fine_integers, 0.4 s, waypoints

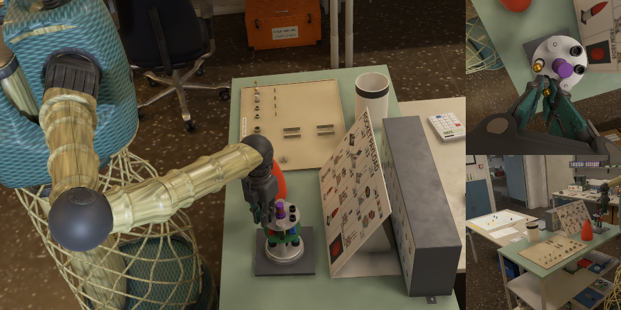R 500 -459 201, 0 0 -100, 68 -73 0, 11. Base. Camera 419 -1478 1349, 2 74 -67, 98 -14 -13
49967,-45902,20105,-29181,-11547,35,1056,0,0,0

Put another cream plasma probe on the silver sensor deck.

49952,-45836,20426,-29138,-11651,31,2062,1,24,1
